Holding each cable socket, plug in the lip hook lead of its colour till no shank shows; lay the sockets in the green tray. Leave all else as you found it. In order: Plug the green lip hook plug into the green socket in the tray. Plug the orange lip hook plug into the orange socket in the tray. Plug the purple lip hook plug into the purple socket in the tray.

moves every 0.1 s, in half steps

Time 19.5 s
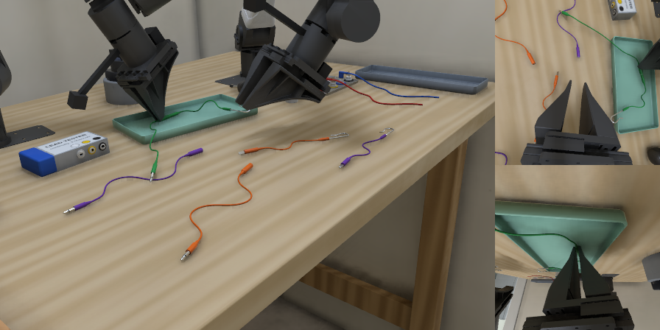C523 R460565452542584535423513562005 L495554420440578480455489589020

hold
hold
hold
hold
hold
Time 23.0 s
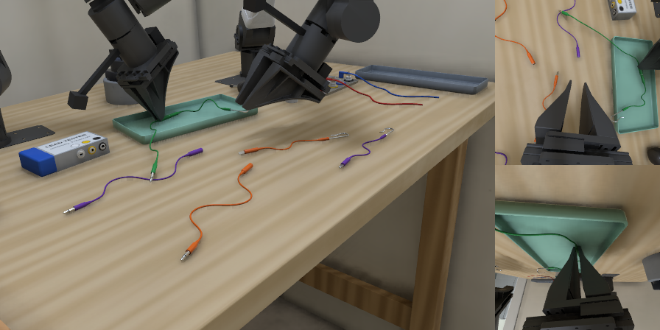C523 R460565452543584535423514562005 L495554420440578480456489589020

R483520494498500510510 L500506500501500499497
R483516494
R480510497
R479500495
R482480492
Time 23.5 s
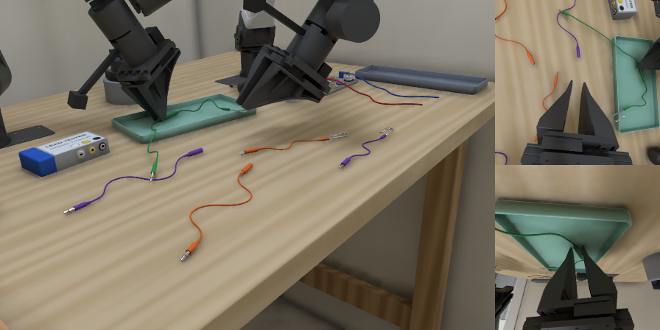C523 R459565452542584535423513562015 L495554420440578480455489589017

R489460488
R504448469497498506500
R516446444496494504500
R530460412494490505500
R541476388494488508500
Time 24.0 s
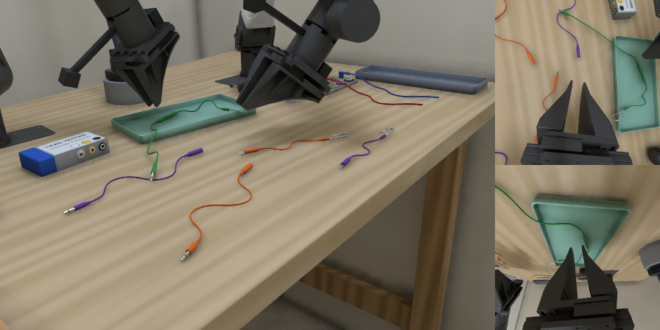C523 R460557443536587533420511559015 L495554420440578480455489589017

R551494376495486510500
R562500376498486510500
R572506381503486509500
R579510385504488507500
R584516391508488506500
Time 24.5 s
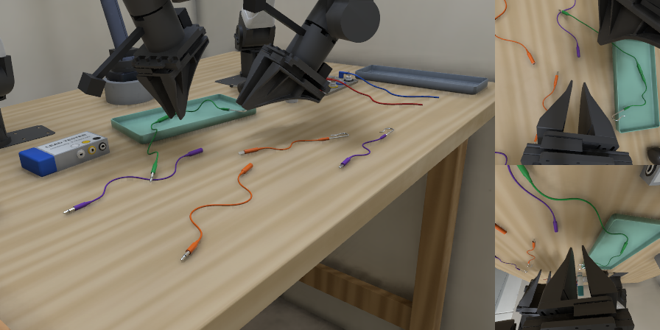C523 R472556420528590535414507551015 L495554420440578480455489589017

R590518400510490505500
R591522410511490503500
R590524421510492502500
R574522439508494500500
R551518458507496502500
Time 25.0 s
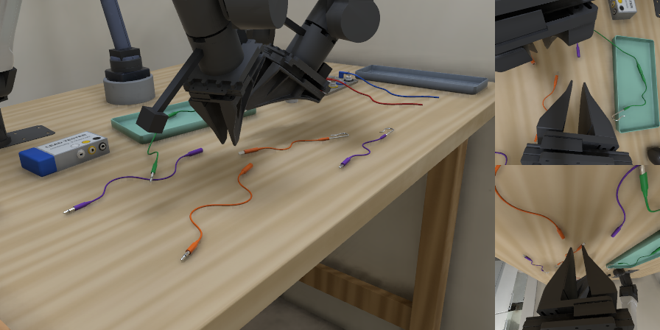C523 R493560399524587542410503544015 L495554420440578480455489589017

R526510478
hold
R504502496
hold
R500506497
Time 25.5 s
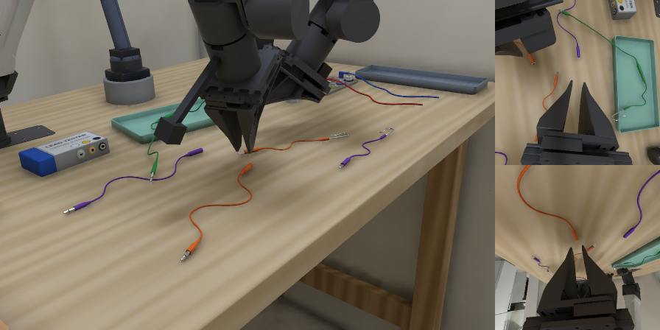C523 R497561396523587544410502544015 L495554420440578480455489589017

R499514496
R497528494503500500500
R496538493
R496542493503502500500
R499536496
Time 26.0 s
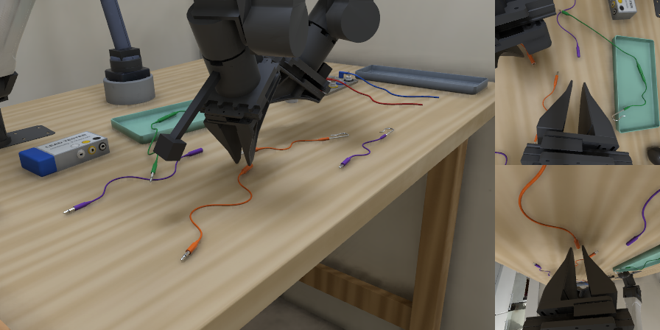C523 R496566395523587544410502544015 L495554420440578480455489589017

R500528500
R500520500
R499518496
R500518500503500500485
hold
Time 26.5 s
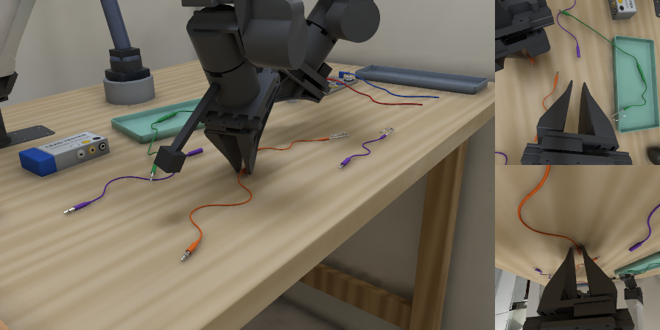C523 R497568395524586544410502544009 L495554420440578480455489589017

hold
hold
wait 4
R497508500 L505512490500502494500
R497494500 L509520480499502487500
R496472496506502500500 L515532464498504480500
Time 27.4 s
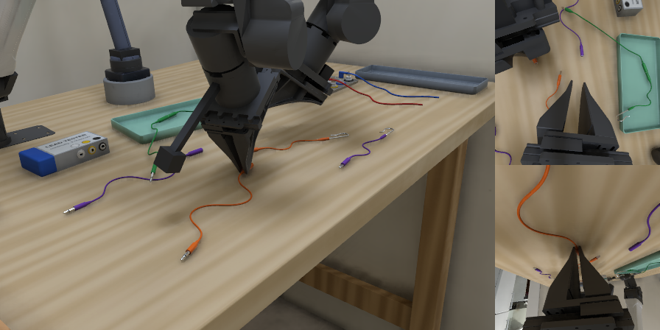C523 R496567395524586545410502544006 L496556418443580480456490589017

R498450486511506498500 L517540457495504474500
R499436473520510492500 L514538459495504477500
R498436466524514488500 L509530472496504484500
R495450469523512489500
R494468476520510492500 L503508492
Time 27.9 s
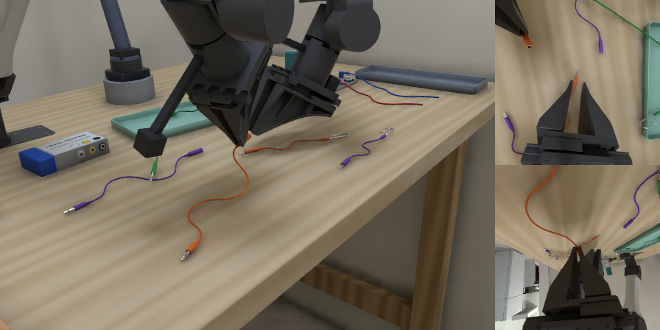C523 R496556390531579553414500551006 L498562412453586480457497590017

hold
R499494493 L499504496500502497500
hold
hold
L499512501
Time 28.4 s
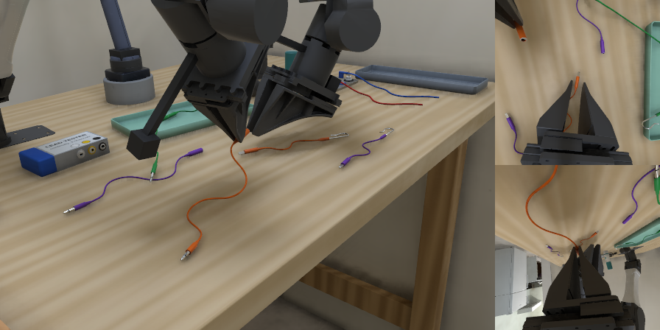C523 R495554388534576556415499552006 L498562412453586480457498590017

L498522504501502499500
L497534506
L496540507504502499500
L496538504
L499530501
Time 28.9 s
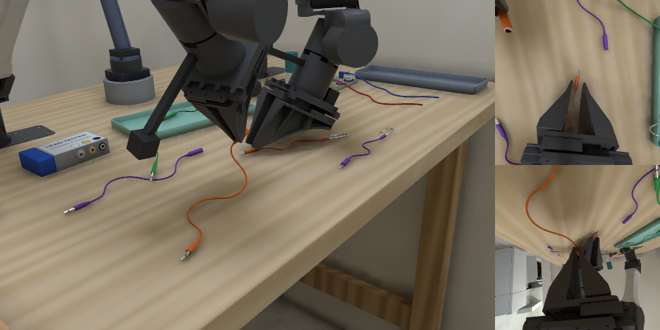C523 R495554388534576556415499552006 L498567412454586481458497591017

L500524500
L499520501
hold
L500516503500502500483
hold
hold
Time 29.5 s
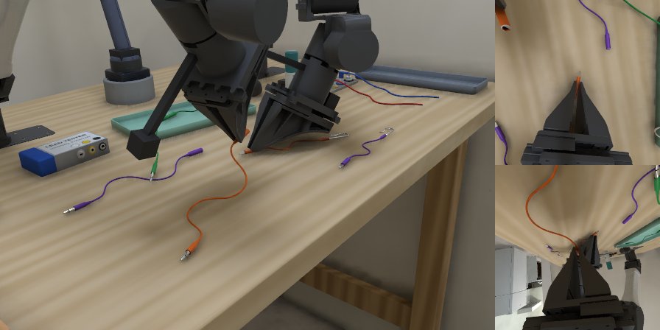C523 R495554388534576556415499552006 L498568412453586480458498591005

hold
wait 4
R501502499 L498508504
L497498506
R497500506504504502500 L495484510499502496500
R492500515507506504500 L495470513492504491500
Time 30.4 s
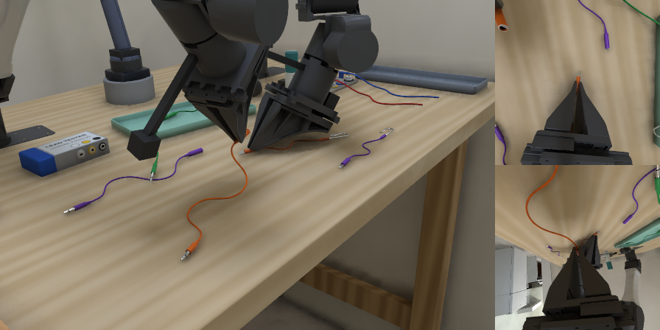C523 R495554388534575556415499552006 L498568412453586481458497591005

R482498528510512507500 L491462517479508484500
R475494540514516509500 L488462519468510481500
R471490551515518510500 L485470525461512476500
R470490556517518512500 L483478529460512475500
R470492558517518512500 L483482532460512475500
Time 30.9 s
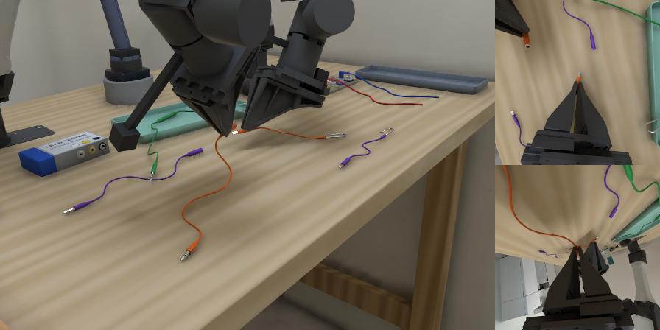C523 R490554396535572560422487561006 L495561417464586465466522591005

R468492557518518513500 L483482532460512475500
R467494558518518513500 L483484532458510476500
R468494560518518513500 L482484533457510475500
R468496563518518513500 L482486533457508475500
R470496564519516515500 L482486531457508475500
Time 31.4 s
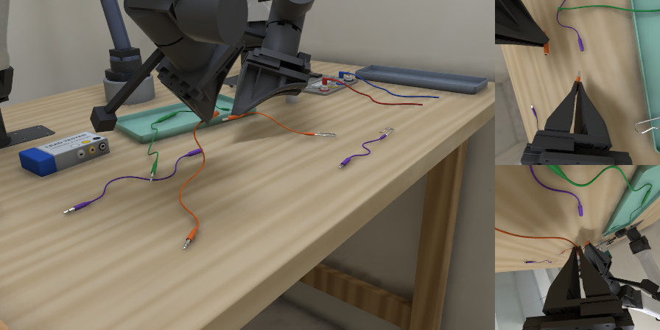C523 R483553408536568564433471568006 L492558424476578442479554581005

R470498561519516515500 L482488531456506476500
R470500558518516516500 L482488531454506477500
R468504560518516516500 L481488532455504479500
R468506560518516516500 L481488532454502480500
R468506560519516518500 L479488533454502480500
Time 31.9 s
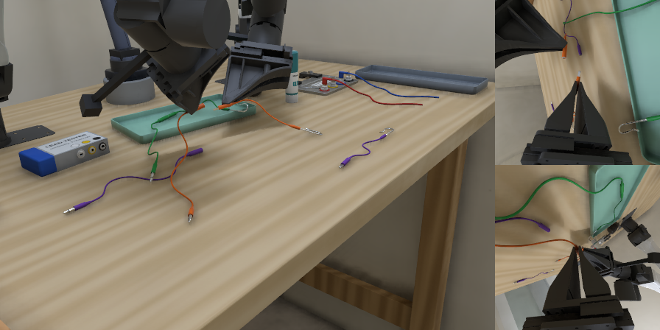C523 R477554421535564569446454570006 L488556430484558420493580560005

R470506558518514516500 L482488533454500480500
R474506551516512515500 L483488529460500483500
R477506543514510512500 L486488524466500488500
R485504528510506507500 L490492515476500492500
R489500518 L493498510
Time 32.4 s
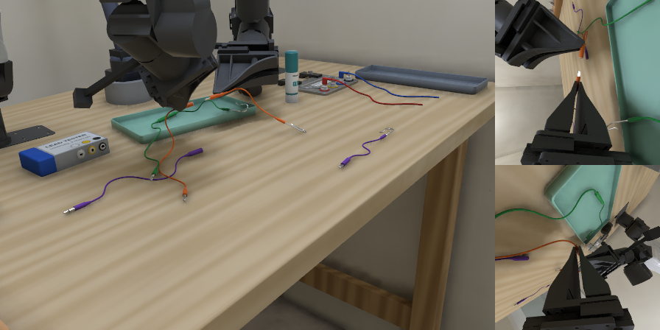C523 R472556430535560572457442569006 L485554435489537408502593537005

L496502507494500497500
hold
hold
hold
L500504503500500500500
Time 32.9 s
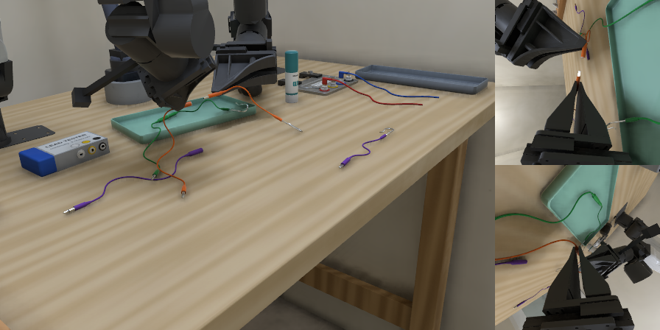C523 R471556431535560572458441569006 L484554436490534406503594533005

hold
hold
hold
hold
L497500500
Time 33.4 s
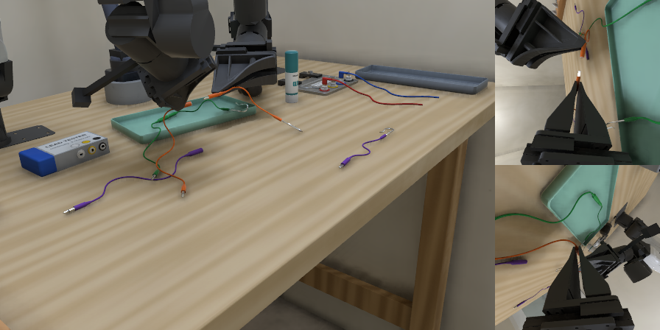C523 R471556431535560572458441569006 L484554436490534406503594533005

L494500497501500501500
L493498496
L490496493503498503500
L488496490503498503500
L486496488503498503500
